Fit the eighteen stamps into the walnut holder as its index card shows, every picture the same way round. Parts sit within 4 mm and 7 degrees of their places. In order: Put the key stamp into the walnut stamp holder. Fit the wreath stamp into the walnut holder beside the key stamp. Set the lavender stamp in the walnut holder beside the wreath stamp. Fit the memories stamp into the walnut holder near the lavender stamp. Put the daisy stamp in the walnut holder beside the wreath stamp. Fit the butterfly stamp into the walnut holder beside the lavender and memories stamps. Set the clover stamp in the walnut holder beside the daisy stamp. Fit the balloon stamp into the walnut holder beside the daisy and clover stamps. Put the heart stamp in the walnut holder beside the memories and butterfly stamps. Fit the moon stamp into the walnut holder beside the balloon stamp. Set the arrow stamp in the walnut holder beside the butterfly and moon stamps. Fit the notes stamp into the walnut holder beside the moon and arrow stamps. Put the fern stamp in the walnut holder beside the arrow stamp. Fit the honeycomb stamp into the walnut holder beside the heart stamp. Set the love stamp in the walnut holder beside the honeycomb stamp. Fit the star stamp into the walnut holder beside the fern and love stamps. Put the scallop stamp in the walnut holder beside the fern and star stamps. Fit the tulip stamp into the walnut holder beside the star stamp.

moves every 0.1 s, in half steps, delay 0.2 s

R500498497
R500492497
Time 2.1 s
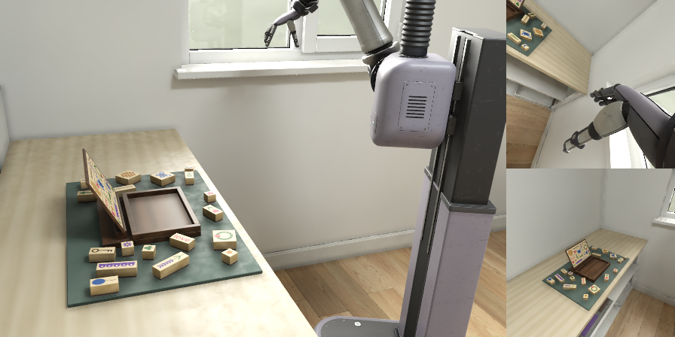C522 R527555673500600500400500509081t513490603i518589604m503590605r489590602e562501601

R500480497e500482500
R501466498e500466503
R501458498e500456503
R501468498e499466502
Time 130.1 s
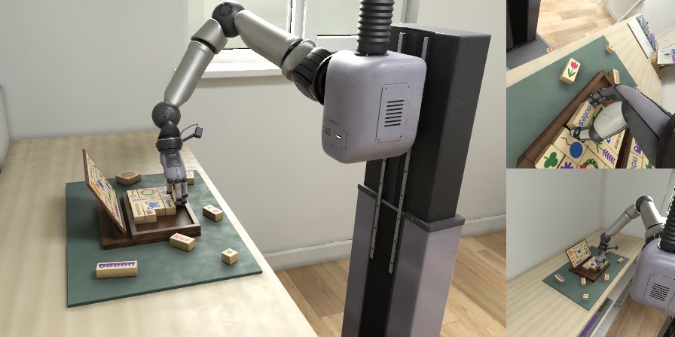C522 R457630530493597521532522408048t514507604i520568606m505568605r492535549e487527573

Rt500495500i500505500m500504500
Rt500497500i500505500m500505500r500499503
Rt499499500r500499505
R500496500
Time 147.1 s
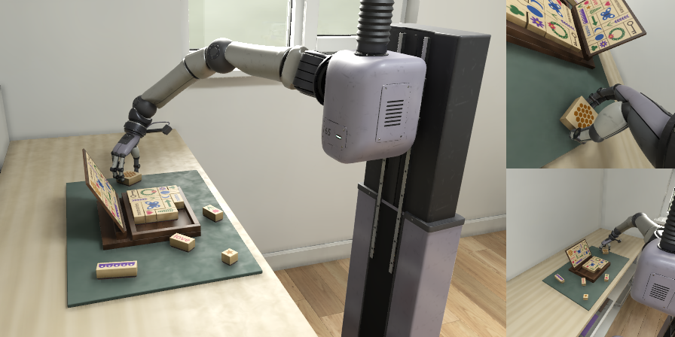C522 R415636575500600499448500414050t512505605i520566605m506567605r491534556e483550576

Rt500507500
R503496497r500500498
R503484497r500500498
R504468495r500500498
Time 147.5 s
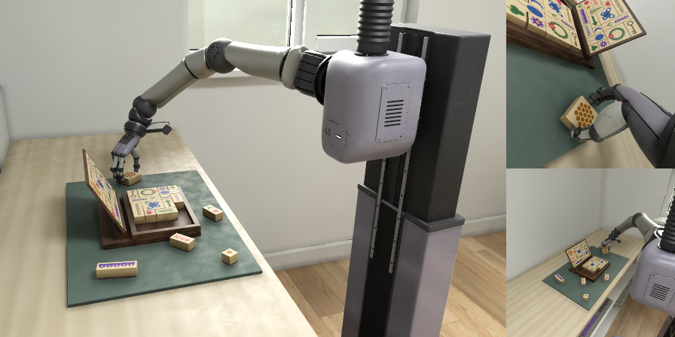C522 R415636575500600499448500414047t513507605i520567605m506567606r491534553e483550576

R508450485501496498500
R515440465501488498500r500501498
R525446435500478500500
R536458407502468501500
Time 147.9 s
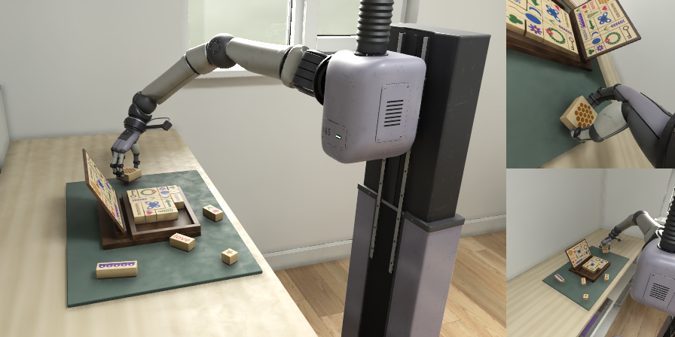C522 R416631574500600500449500414047t513507605i520567605m506566606r491534551e484546577

R545474388500464500500
R549482381500460500500
R550488379500460500500e492462469
R548490378500460500500e486468461
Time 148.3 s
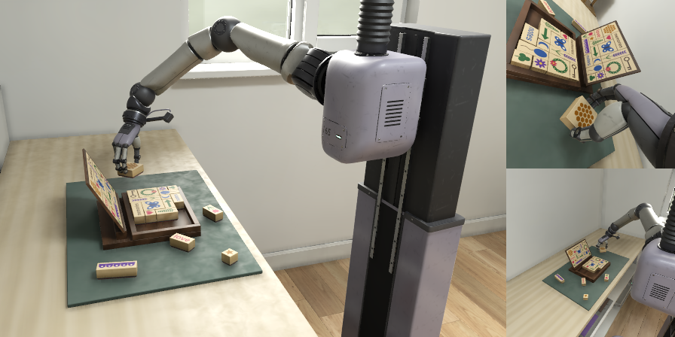C522 R421624559500600500464500407047t513507605i520567605m506566606r491535549e486536577

R547492379500460500500e483474456
R548492378500460500500
R548492378500460500500
R548490378498460499500
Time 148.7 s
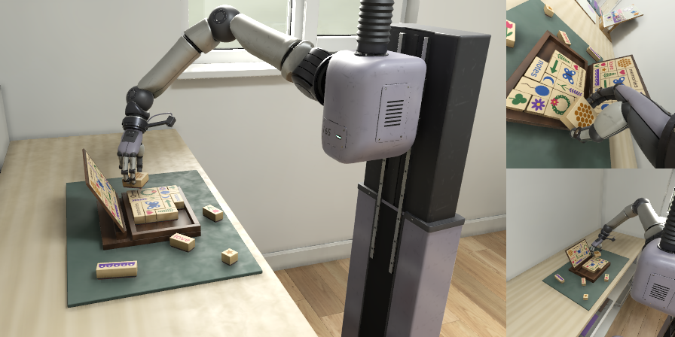C522 R429622538500600500488500401047t513507605i520567605m506566606r491535549e484529570

R547492379498460499500
R546496384498460499500
R541502398500466500500
R536510417500472500500
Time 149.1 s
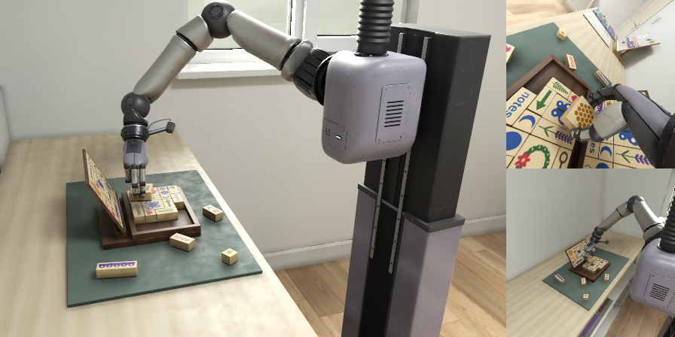C522 R438621516500600500513500401047t513507605i520567605m506566606r491535549e480526561

R525516444500482500500
R515518468500490500500
R505512486499496502500
hold
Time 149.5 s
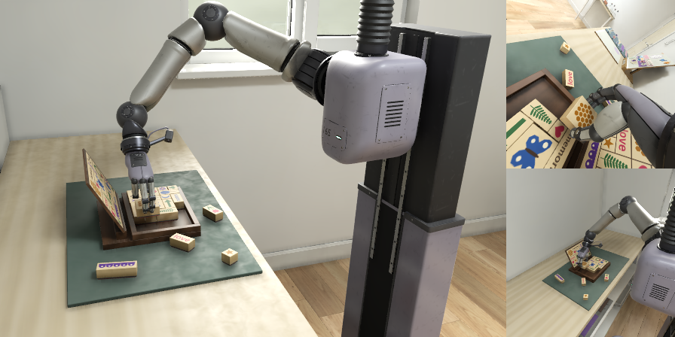C522 R444623500500600501531501405047t513507605i520567605m506566606r491535549e477527551

hold
hold
R503502497500498500500
R504506495500496500500
R503512497
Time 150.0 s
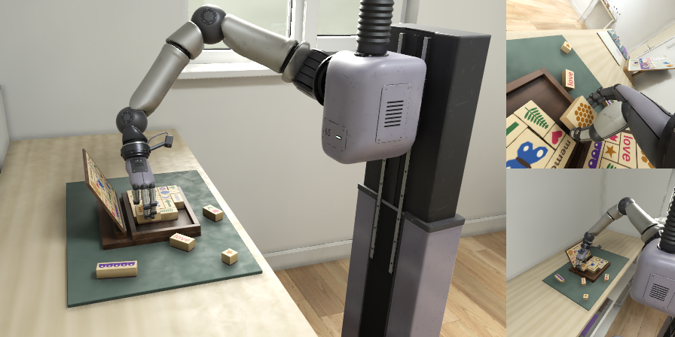C522 R445624499500600500533500406047t513507605i520567605m506566606r491535549e476528550

R503514500
R500512503m499495498
R500506506
R499504504
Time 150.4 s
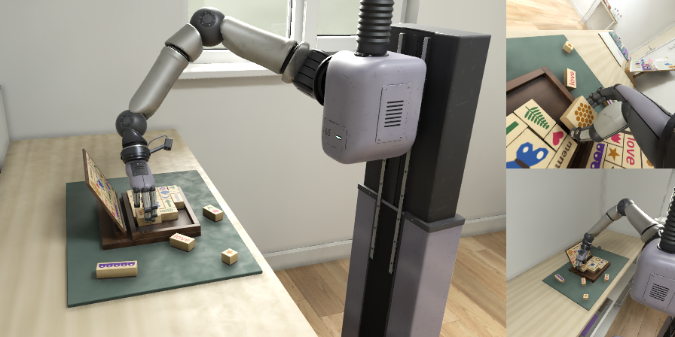C522 R445626498500600500535500406047t513507605i520567605m506566606r491535549e475530550

R500502503
R503506500
R501508498
R500508497
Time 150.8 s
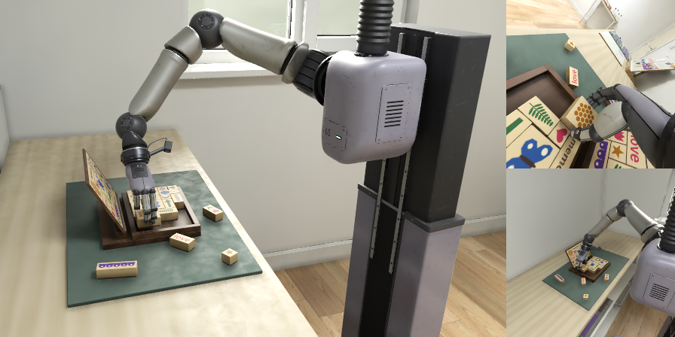C522 R444628499500600500535500406047t513507605i520567605m505566605r491535549e475531550

R497504497
hold
hold
hold
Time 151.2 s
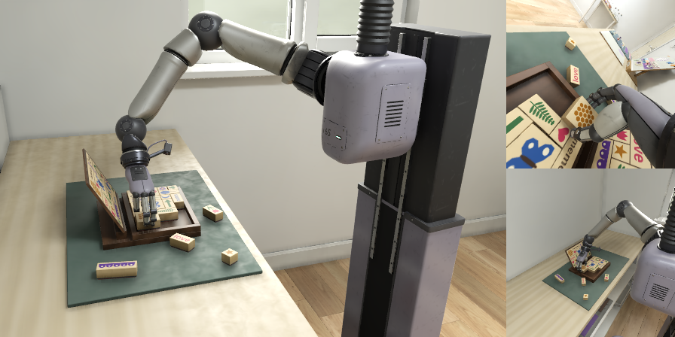C522 R444629499500600500535500406047t513507605i520567605m505566605r491535549e475532550

Rt500505500i500498500m500496500
Rt500502500i500499500m500499500
Rt500499500i500501500m500501500
Rt500498500i500502500m500502500
Rt500497500i500504500m500503500
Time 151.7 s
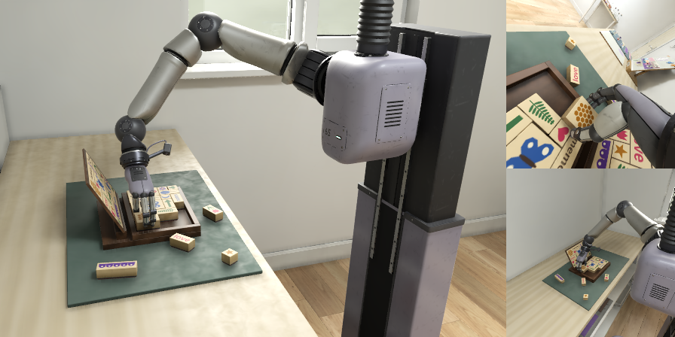C522 R444629499500600500535500406048t513506605i520567605m505566605r491535549e475532550

Rt500496500i500505500m500504500
R501498498t500498500i500506500m500507500r500499502
Rt500501500r500499504
R501496498t500504500i500495500m500495500r500499506
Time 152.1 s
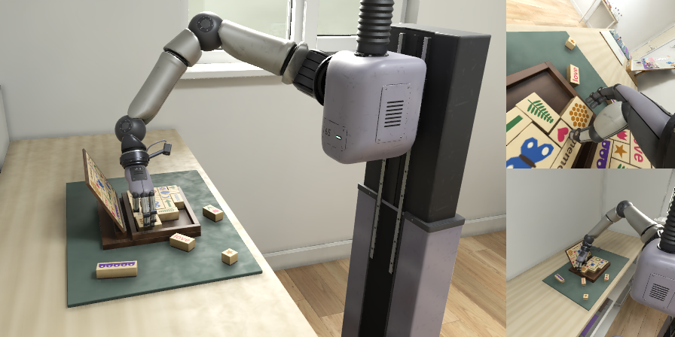C522 R444629499500600500535500406054t513503605i520571605m505570605r491535549e475532550

R501486498t500511500i500491500m500495500
R504476498500502500500t500511500i500494500m500495500
R514472493500512500500t500504500i500495500m500495500
R525476487500526500500t500503500
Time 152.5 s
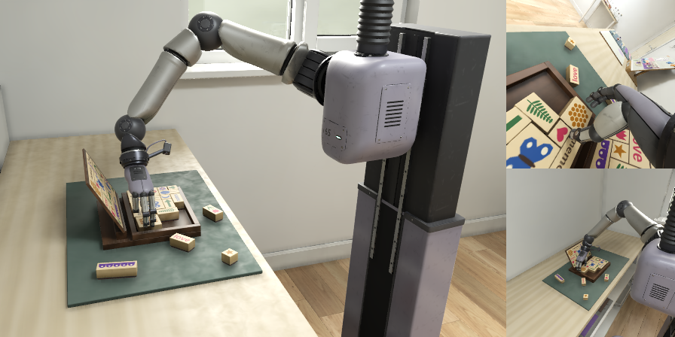C522 R444629499500600500535500406050t513506605i520569606m505569605r491534555e475532550

R540486479500542500500m500498500
R549496471500554500500t500506499i500496499m500498499r500500498
R556506469500562500500t500501500i500499500m500499500r501500500
R557510468500566500500t500505499i500498499m500496499r500500499
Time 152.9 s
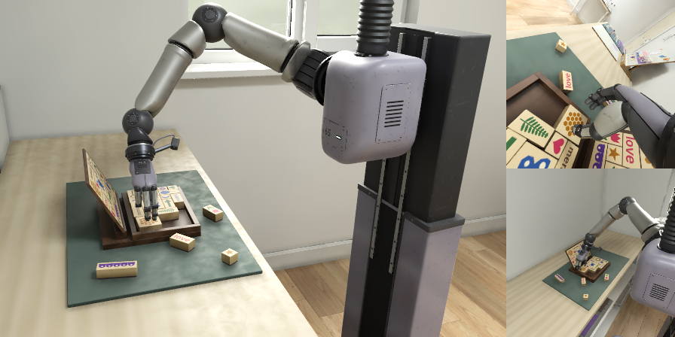C522 R447625497500600500521500402040t513513605i520565606m505565605r491534555e477527552

R557514468500564500500t500499500i500502500m500500501r500500501
R555514471500562500500
R549516474500554500500m500501500e492536525
R540514479500544500500e490544523
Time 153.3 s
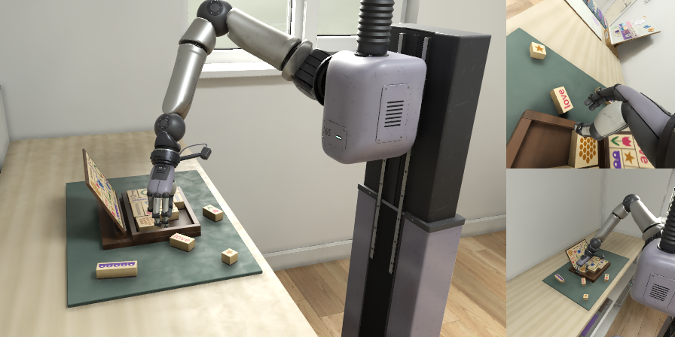C522 R457626491500600500482500402033t513517604i520562605m505563605r491534554e479525556

R526514485500530500500
R515512492500518500500
R507508495
hold
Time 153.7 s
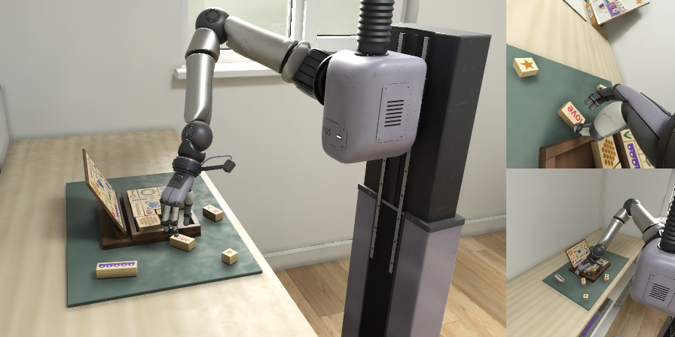C522 R465629487500600500455500411037t513515604i520564605m505564605r491534555e478531559

hold
hold
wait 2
R501500498
hold
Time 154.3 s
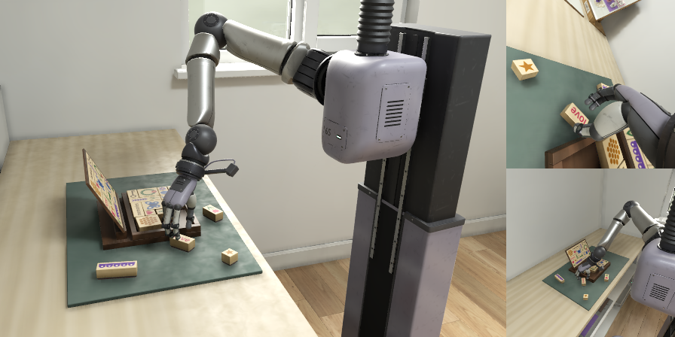C522 R465631487500600500452500412037t513515604i520564605m505564605r491534555e477533560

hold
R501500498
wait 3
R503508500500502500500
R503518500
R502524501
R500524500
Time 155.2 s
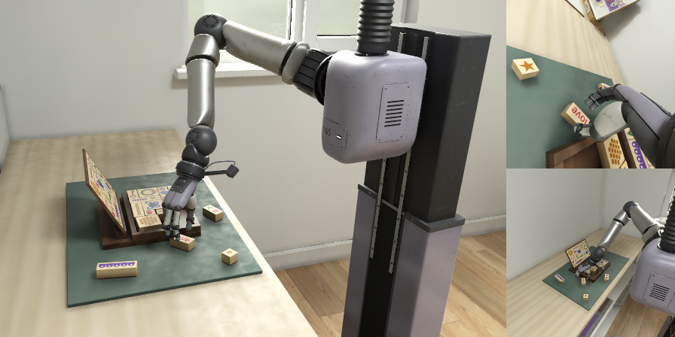C522 R465632487501600500451500413037t513515604i520564605m505564605r491534555e477534560

R501516498
R501508498t500504500i500497500m500496500
Rt500505500i500496500
Ri500496500m500496500
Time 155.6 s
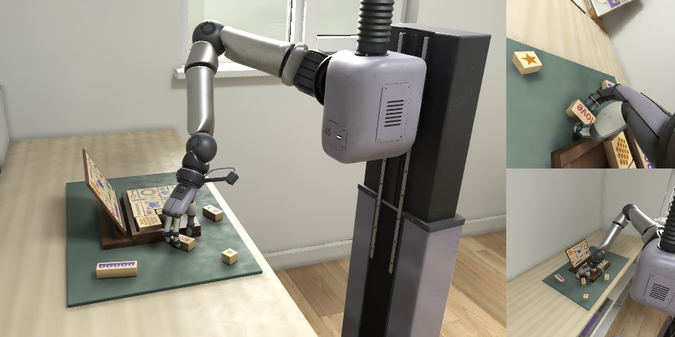C522 R465636487501600500451500413037t513515604i520564605m505564605r491534555e476538560

Rt500504500i500496500m500496500
Rt500504500i500496500m500496500
Ri500496500m500496500
Rt500504500i500496500m500496500
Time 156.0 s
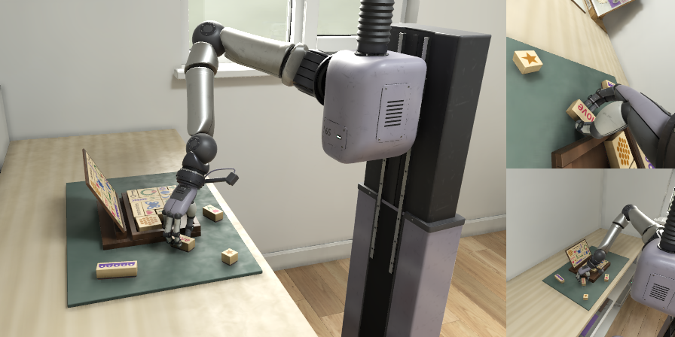C522 R465636487500600500451500413026t513520604i520559605m505558605r491534555e476538560

Rt500499500i500496500m500501500
Rt500502500i499500500m500499500
Rt500507498i499499499m500497499r500500498
Rm500497499
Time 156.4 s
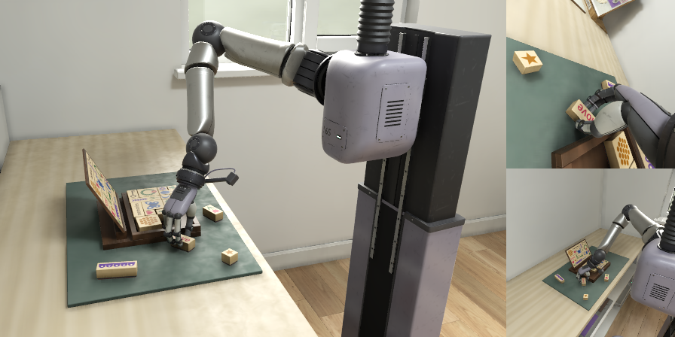C522 R465636487500600500451500413023t513520605i520556605m505557605r491534555e476538560

Rt500508498i500497499m500497499r500500497
R501498498t500506499
R501486498m500496499r500500498
R501470498500498500500r500500498
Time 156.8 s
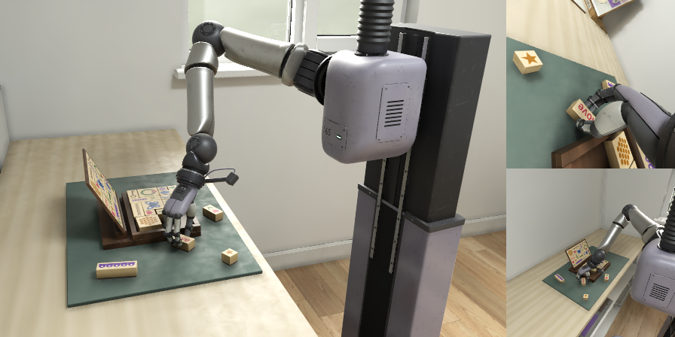C522 R465636487500600500451500413022t513523604i520557605m505556605r491534553e476538560

R502454501502490501500
R500444503503480500500
R498450506507460498500r500501499
R494462510511444496500
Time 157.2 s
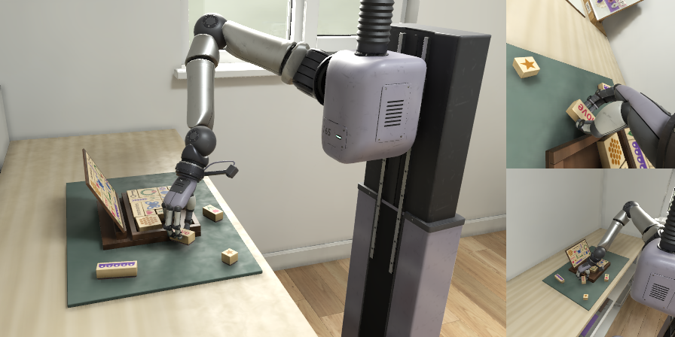C522 R465630487500600500454500411022t513522604i520556605m505556605r491534551e477534560

R491478513514432496500
R491486516514426499500
R493492518514424499500
R494496516514422502500e503482436
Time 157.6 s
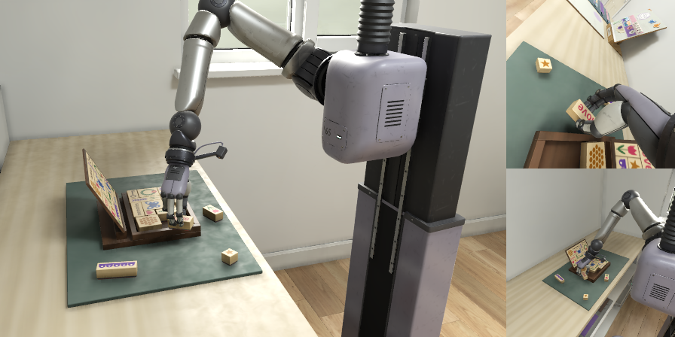C522 R464624489501600507487507401022t513522604i520556605m505556605r491535550e480519551

R494498516516422503500
R495498514514422505500
R495496514513424506500
R495496517512424508500
